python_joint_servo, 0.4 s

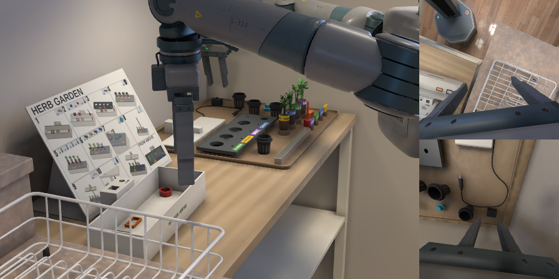R joints 103 74 -121 40 -91 80 -91, 430 -929 92, -17 -25 -95, 85 -53 -1, 48. L joints 112 53 -94 87 103 -104 35, 624 398 307, 0 0 -100, 0 100 0, 128. Torso joints 696. Base. Camera 670 1406 697, -8 -94 -33, -100 9 -2
right.servo_j([1.790, 1.286, -2.110, 0.702, -1.585, 1.405, -1.582])
right.gripper.move(0.048)
left.servo_j([1.963, 0.917, -1.647, 1.511, 1.796, -1.817, 0.614])
left.gripper.move(0.128)
torso.move(0.696)
base.move(0.000, 0.000, 0.000)

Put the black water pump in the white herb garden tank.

right.servo_j([1.723, 1.269, -2.105, 0.662, -1.549, 1.349, -1.596])
base.move(0.000, 0.000, 0.001)
